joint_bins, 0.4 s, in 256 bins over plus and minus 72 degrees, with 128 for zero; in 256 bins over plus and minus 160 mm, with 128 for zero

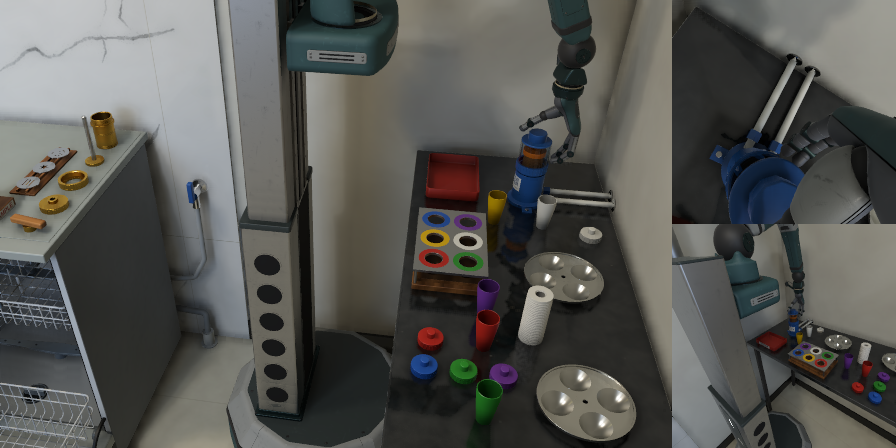R joints -15 62 96 22 29, 501 146 1023, -59 15 -80, 77 -20 -60, 87, tips 16 -5 125, 21 98 125, 4 98 126. Torso joints 964. Camera 242 -1271 1766, -13 80 -58, 99 16 0

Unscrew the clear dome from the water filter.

130 123 142 118 214 233 128 128 128 128 128 128 128 128 128 128
